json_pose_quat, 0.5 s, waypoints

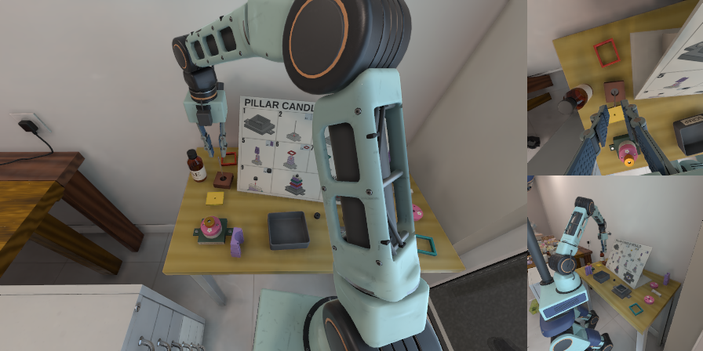R 455 354 163, 0 0 -100, 14 -99 0, 26. Base. Camera -4 145 622, 63 9 -77, 13 -99 0
{"arm": {"position": [0.455, 0.354, 0.163], "rotation": [0.001, -0.997, -0.072, 0.002], "gripper": 0.026}, "base": [0.000, 0.000, 0.000]}

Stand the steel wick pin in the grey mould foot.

{"arm": {"position": [0.456, 0.355, 0.128], "rotation": [0.001, -0.997, -0.072, 0.001]}}
